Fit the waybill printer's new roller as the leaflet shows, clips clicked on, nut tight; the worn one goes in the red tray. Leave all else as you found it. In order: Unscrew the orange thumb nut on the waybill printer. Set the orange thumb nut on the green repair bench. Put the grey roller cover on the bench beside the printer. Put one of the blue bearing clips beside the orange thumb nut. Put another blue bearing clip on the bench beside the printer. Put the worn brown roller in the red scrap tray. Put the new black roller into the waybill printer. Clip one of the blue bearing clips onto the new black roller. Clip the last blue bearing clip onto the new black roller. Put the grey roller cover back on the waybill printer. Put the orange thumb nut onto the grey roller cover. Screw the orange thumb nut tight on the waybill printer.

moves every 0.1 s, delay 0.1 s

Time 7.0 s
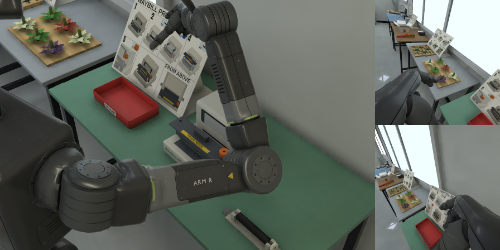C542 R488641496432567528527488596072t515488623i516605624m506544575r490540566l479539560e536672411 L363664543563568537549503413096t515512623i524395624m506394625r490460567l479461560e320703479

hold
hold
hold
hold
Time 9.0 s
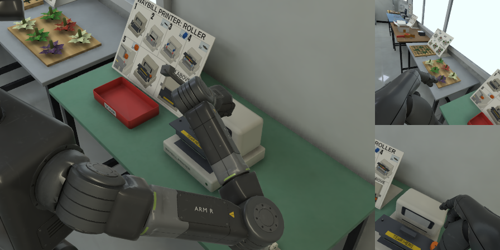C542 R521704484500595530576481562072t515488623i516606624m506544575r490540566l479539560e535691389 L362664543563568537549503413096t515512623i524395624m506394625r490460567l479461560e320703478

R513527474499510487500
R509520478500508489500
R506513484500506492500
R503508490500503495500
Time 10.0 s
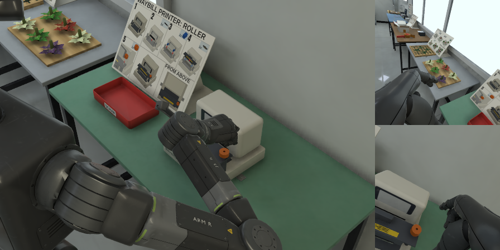C542 R524712476517594529579469553072t515488623i516606624m506544575r490540566l479539560e533694380 L362664543563568537549503413096t515512623i524395624m506394625r490460567l479461560e320703478

L503500500
L506501502500502501500
L511502503500504501500e504501504
L517503505501506502500e506502506
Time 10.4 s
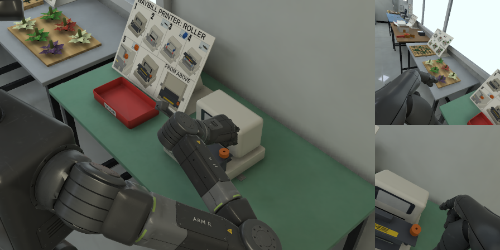C542 R524712476517594529579469553072t515488623i516605624m506544575r490540566l479539560e533694381 L364665544563569536547503412096t515512623i524395624m506394625r490460567l479461560e320703479

L523505506501508503500e508503507
L528507507501510504500e508502508
L533508506502511504500e510503509
R501500500 L539509506502513504500e512503511
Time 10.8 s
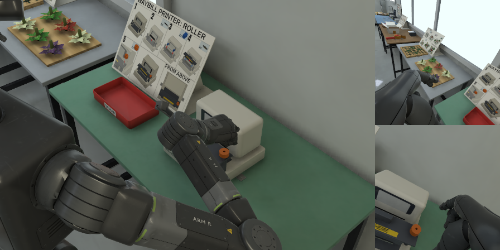C542 R524712476517594529579469553072t515488623i516605624m506544575r490540566l479539560e533695381 L373667546564571530536506407096t515512623i524395624m506394625r490460567l479461560e324704482

L543510505503514505500e514503512
L548511504503516505500e515502513
L552512502504517506500e516503513
L554512499505518506500e517502514
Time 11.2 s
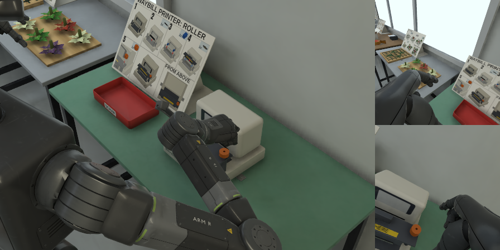C542 R524712476517594529579469553072t515488623i516605624m506544575r490540566l479539560e533694381 L390672548564575519516511402096t515512623i524395624m506394625r490460567l479461560e329704488

L557513496506519507500e518501515
L559514492507520507500e519500515
L559513488508520507500e519499515
L559514485508521507500e519498515
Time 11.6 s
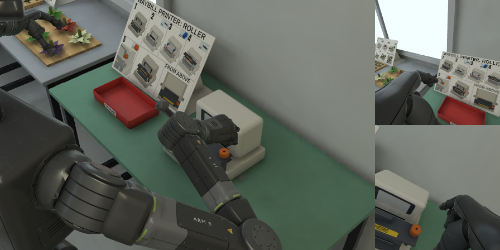C542 R524712476517594529579469553072t515488623i516605624m506544575r490540566l479539560e533695381 L413678546560580509489520403096t515512623i524395624m506394625r490460567l479461560e336704494

L558515482509521508500e519497515
L556515479510521508500e519496514
L552516476510520507500e518496513
L549517474510520507500e517495513
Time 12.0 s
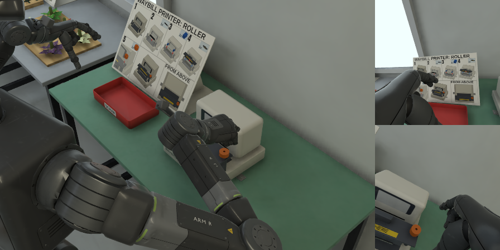C542 R525712476517594529579469553072t515488623i516605624m506544575r490540566l479539560e533694381 L435684538552585503459528413096t515512623i524395624m506394625r490460567l479461560e344703500

L544517473510519507500e516494512
L539517472510518507500e515493511
L534517473509517506500e513494510
L530517475508516506500e512494510
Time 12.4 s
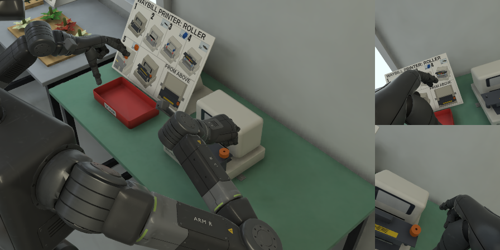C542 R525712476517594529579469553072t515488623i516605624m506544575r490540566l479539560e533694381 L452692528543590503436533431096t515512623i524395624m506394625r490460567l479461560e350700505

L525516477508514505500e511494509
L520514479507512504500e509494507
L516513482506511504500e507495505
L513510485506509503500e506495505
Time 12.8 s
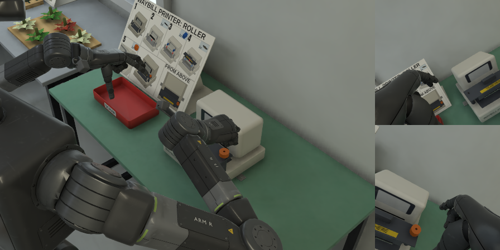C542 R525712476517594529579469553072t515488623i516605624m506544575r490540566l479539560e533694381 L462699519537593505422534448096t515512623i524395624m506394625r490460567l479461560e355698508

L509508488505507502500e504496504
L506506491503505502500e503498503
L503503495501503501500e502498501
hold
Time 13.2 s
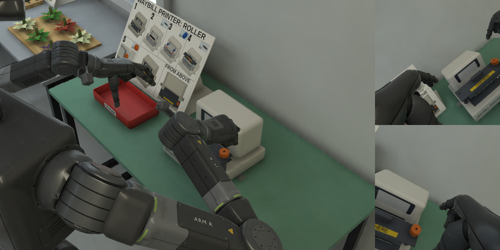C542 R525712476517594529579469553072t515488623i516605624m506544575r490540566l479539560e533694381 L465702515534594507416534458096t515512623i524395624m506394625r490460567l479461560e356696509

hold
hold
L499499499
hold
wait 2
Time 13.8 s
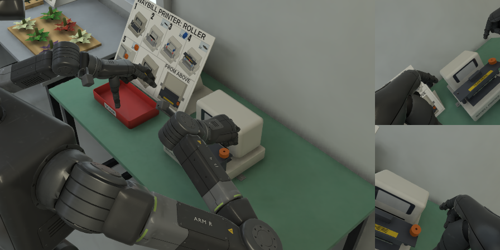C542 R525712476517594529579469553072t515488623i516605624m506544575r490540566l479539560e533694381 L466702515535594507416534458096t515512623i524395624m506394625r490460567l479461560e356696509

L499498499
hold
L499498499
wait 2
R500501501499501501500t500505501i500495501 Lt500495501i500509501m500506500
R501503504497503502500t500511501i500489501 Lt500489501i500514501m500511500
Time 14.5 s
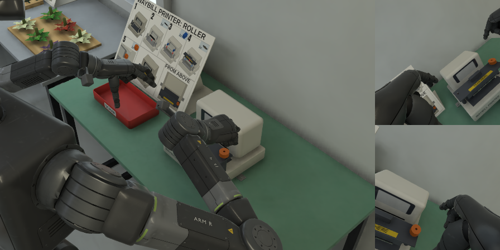C542 R525712476517594529579470553072t515488623i516605624m506544575r490540566l479539560e533694381 L465702515535594507416534458096t515512623i524395624m506394625r490460567l479461560e356696509

R502505506496506504500t500512501i500489501 Lt500489501i500514500m500512500
R502506507495508505500t500513500i500488500 Lt500488500i500511500m500512500
R502507508495508505500t500512500i500487500 Lt500488500i500512500m500512500
R502508508494508504500t500513500i500487500 Lt500487500i500513500m500512500
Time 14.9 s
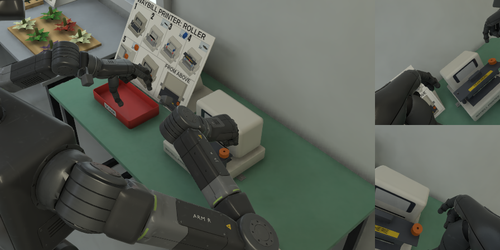C542 R526715478514597522585477548049t515503624i516590625m506544575r490540566l479539560e531696388 L465702515535594507416534458072t515498624i524412625m506409625r490460567l479461560e356696509

R503508508494508504500t500513500i500488500 Lt500487500i500512500m500512500
R503508508495508505500t500506500i500495500m500500499r500500499l500500499 Lt500489500i500512500m500512500
R502508507495508505500t500499500 Lt500490500i500505500m500512500
R502508507495508504500t500502500i500498500 Lt500491500i500505500m500505500
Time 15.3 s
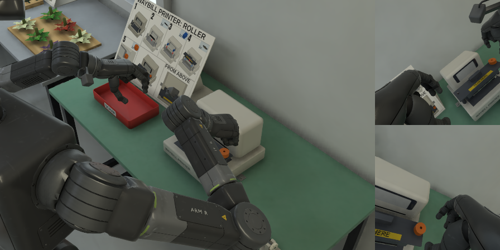C542 R527719481509599513591486539031t515515624i516578625m506544574r490540566l479539559e529698396 L465702515535594507416534458041t515483624i524428625m506424625r490460567l479461560e356696509

R503508507495507504500 Lt500497500m500505500
R503509506495507504500t500504500m500500501 Lt500497500
R502509505496506504500t500506499i500493499m500499500 Lt500499500i500501500m500502500
R501509504496506503500t500501500i500499500m500500501r500500501l500500501 Lt500492499i499505499m500504499r500500498l500500498
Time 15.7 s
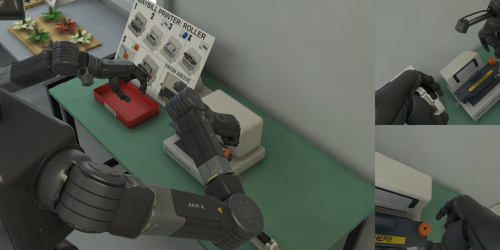C542 R528723484504600505595494531028t515517624i516576625m506544574r490540566l479539559e526699402 L465702515535594507416534458031t515477624i524431625m506431625r490460567l479461560e356696509

R501508504497505502500t500506499i500495499m500500499r500501500l501500500 Lt500499500i500501500m500501500r500500499l500500499
R501508503498504502500t500499501i500503501m500500501r500500501l500500501 Lt500493498i500504499m500504499r500500499l500500499
R501508502498503502500t500499500 Lt500502500i500498500m501499500r500500501l500500501
R500509501i499503501
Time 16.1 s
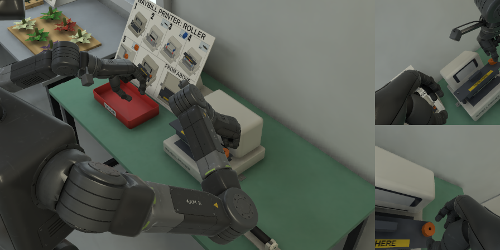C542 R528727486501600501597499524023t515520624i516574625m506543574r490540566l479539560e524699405 L465702515535594506416534458022t515472623i524435625m506434625r490460565l479461559e356696509

R500508500
R500508499t500503500i500497500
R500506499t500505500i500494499m500500499r500500499
R499505499i500494499
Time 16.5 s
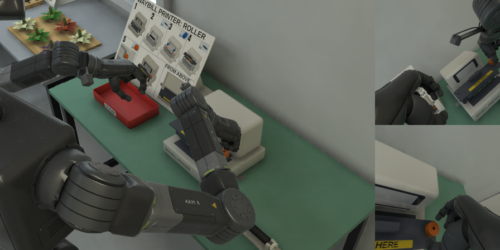C542 R528730486500600500597500524024t515520624i515574626m506543575r490540567l479539560e523701405 L465702515535594506416534458027t515475624i523432625m507432625r490460566l479461560e356696509

Rt500504500i500495500e502499500
R500501499500501500500t500503500i500496500
Rt500503500i500501500
Rt500499500i500499500
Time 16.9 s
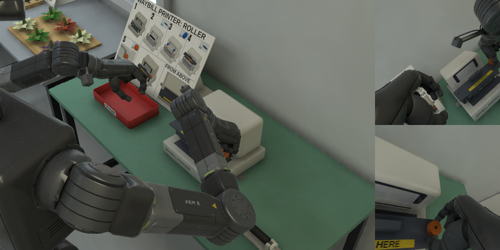C542 R528732486500600500597500523016t515525624i515569625m506543574r490540566l479539560e524700405 L465702515535594506416534458027t515475624i523432625m507432625r490460566l479461560e356697509

R499499499t500504499i500494499l500500499
Rt500511497i501486497m500500497r500500497l501500497
Rt501518495i502481494
Ri503481494m500500497r500500497l501500497
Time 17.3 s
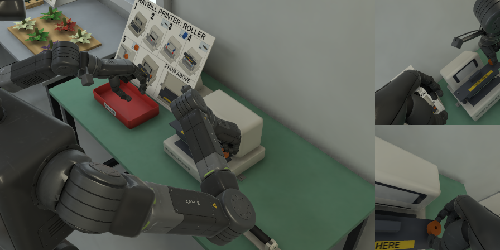C542 R528732486500600500597500523010t515530623i515567625m506543571r490540564l479539558e524700405 L465702515535594506416534458027t515475624i523432625m507432625r490460566l479461560e356697509

R499499499500496500500t502515496i503481494m500500497r500500497l501500497
R499499499500476500500m500500497r500500497
R499499499500455500500m500500497r500500497l500500498
R499499499500442500500m500500497r500500497l500500498e526481455
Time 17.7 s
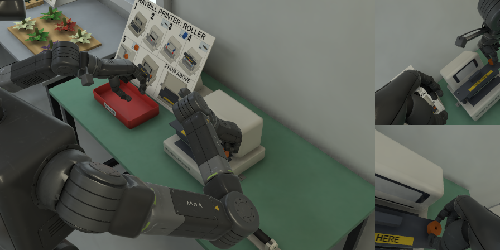C542 R528732486500600499586500551010t516530623i515566625m506543568r490540560l479539555e528699398 L465702515535594506416534458027t515475624i523432625m507432625r490460566l479461560e356697509

R498499499501441501500
R498499499501444501500m500500497r500501498l500501498
R498499499501446501500e517475477
R498499499501449501500
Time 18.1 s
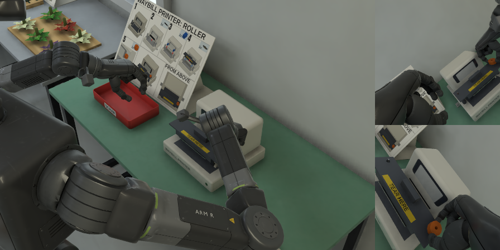C542 R529732486501600499525501597010t515530623i515566625m506543565r491540558l479540552e536689385 L466702515534594507416534458027t515475624i523432625m507432625r490460566l479461560e356696509

R498499499501452501500m500501499r499501499l500501499
R498499499501453501500
R498499500500452500500
R497499500500451500500m500501499r500501499l500501499
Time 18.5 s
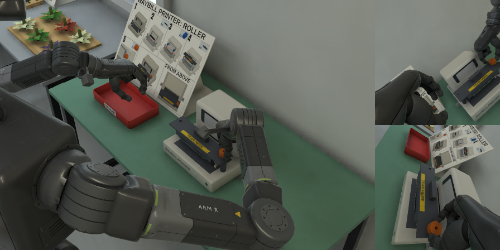C542 R529732486501600500461501592010t515530623i515566625m506544564r490541557l478541552e538684388 L466702515535594507416534458027t515475624i523432625m507432625r490460566l479461560e356696509

R497499499500457501500t501508498i502491498
R498499499500468501500t500501500i500501500m500499500r500500501l500499500
R498499498500491501500t501500500m500499501r500499501l500499501
R499500498500521500500t501499500i500502500
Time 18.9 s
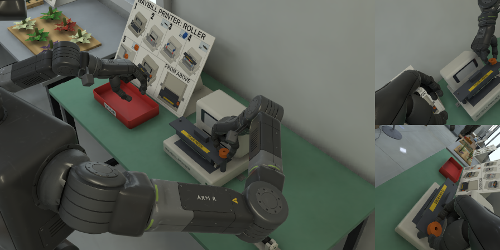C542 R529732486500600500427500569013t515528624i515567625m506544563r490541557l478541551e537684396 L466702515535594506416534458027t515475624i523432625m507432625r490460566l479461560e356696509

R499500498500543500500t500499500i500503500
R499499499500551500500t501498500i500503500e501508470
R499498500500551500500i500503500e491523480
R499499501500553499500e479539492
